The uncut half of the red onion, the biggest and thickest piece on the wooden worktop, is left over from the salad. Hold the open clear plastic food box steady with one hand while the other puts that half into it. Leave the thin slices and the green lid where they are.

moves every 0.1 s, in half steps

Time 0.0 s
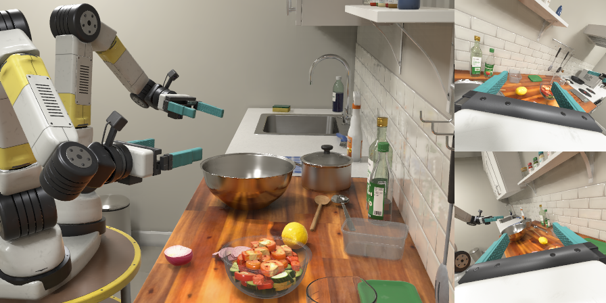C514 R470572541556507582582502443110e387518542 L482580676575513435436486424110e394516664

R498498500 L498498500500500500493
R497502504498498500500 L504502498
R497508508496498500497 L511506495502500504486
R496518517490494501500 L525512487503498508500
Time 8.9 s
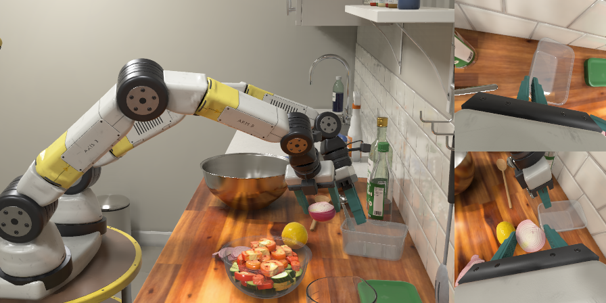C514 R558629608532582548593482467067e453546557 L584645626533588467466479408008e475563651

R592498511503516496500
R588500507502514496500
R577504507502512496500
R569506508502512496500
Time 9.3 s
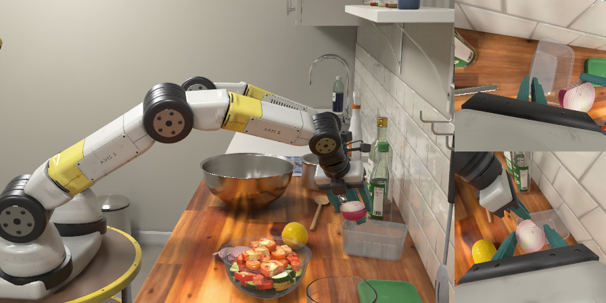C514 R577630611539580545589481458067e464560565 L584645626533588467466479408008e475563651

R561504507502510496500
R549504506502508496500
R534502502502506496500
R518500502500504498500
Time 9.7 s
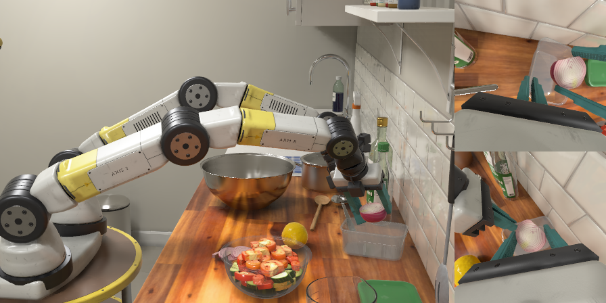C514 R589631612543579543586480452067e471573570 L584645626533588467466479408008e475563651

R506498499
hold
hold
R496498498
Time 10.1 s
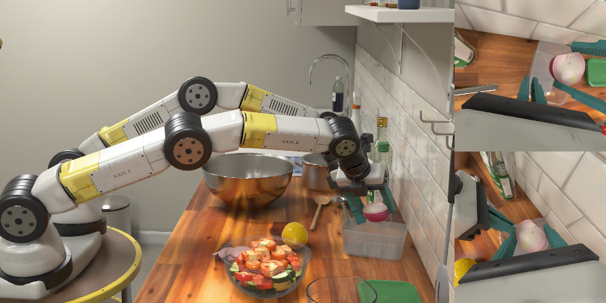C514 R590631612543579543585479452067e472575571 L584645626533588467466479408008e475563651

hold
R494502499
R494510499500502500500
R494520499502504500500
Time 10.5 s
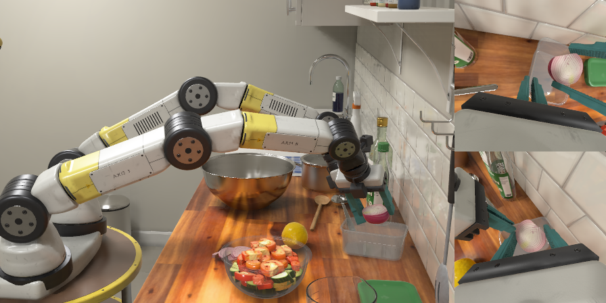C514 R590633612544579542585480451067e472575571 L584645626533588467466479408008e475563651

R492534499502504498500
R492542499500504498500
R494546499
R496548498
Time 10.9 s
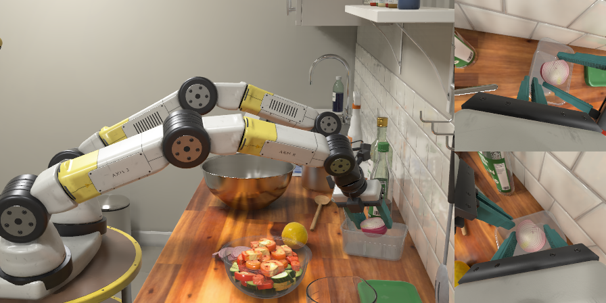C514 R589643612545579542583479449067e472574570 L584645626533588467466479408008e475563651

R498544498
R496534500
R496526500
R496518498
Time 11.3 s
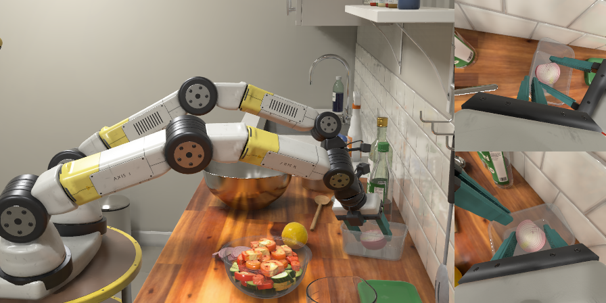C514 R589650612545579542583479449067e473576570 L584645626533588467466479408008e475563651

R496510498
R496504498
hold
hold
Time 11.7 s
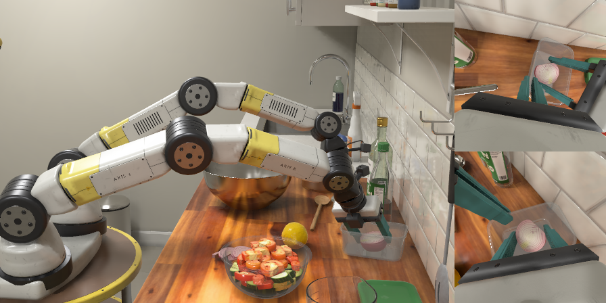C514 R589651612545579542583479449067e473577569 L584645625533589468466479408008e475563651

R496504498500500502511
hold
hold
hold
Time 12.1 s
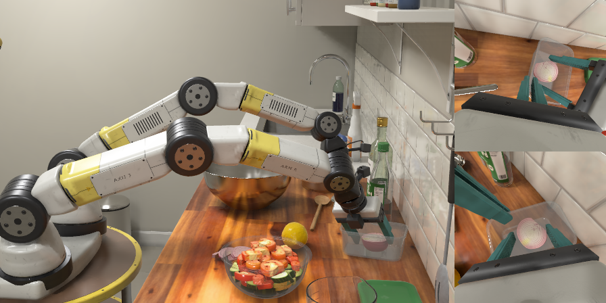C514 R589652612545579542584480449077e473578569 L584645626533589468466479408008e475563651

R496498498
R496494498
R498488498500500498500
R498472498
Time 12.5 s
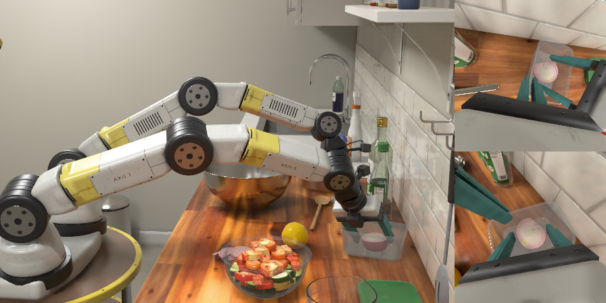C514 R589650612545579542583480449078e473577570 L584645626533589468466479408008e475563651

R496458500
R494442499
R487434494 L498498498500500498520
R474428483
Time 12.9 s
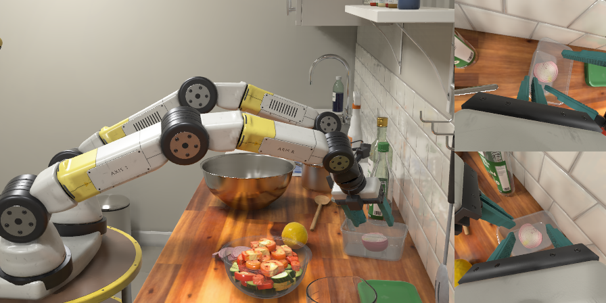C514 R588638611545579542583479449078e471572570 L584645626534588468466479408008e475563651

R458432473
R445434458
R434438452e450426454
R434444454 L494492501
